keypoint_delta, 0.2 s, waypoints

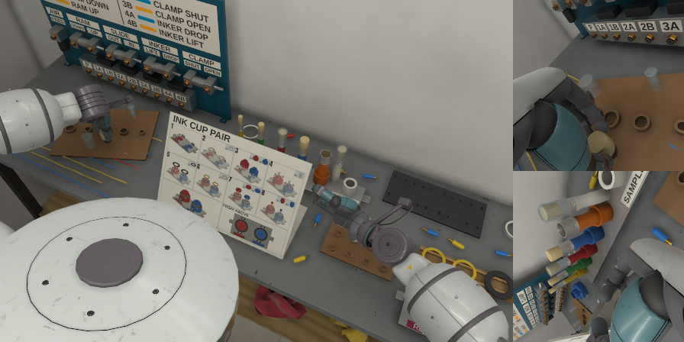R 146 870 611, -82 -26 51, 5 86 50, 11, tips 24 36 133, 26 80 136, 9 55 93. L -473 981 901, 0 100 0, 58 0 -82, 25, tips 21 -35 153, 34 -80 154, 9 -80 154. Base. Camera 1059, 0 80 61, 100 -1 0

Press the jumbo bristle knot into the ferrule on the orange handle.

R500500500500503502500496498t500501500i500500500m500500500 L508453500490500512508500487t500494499i500504500m500503499 B500500500
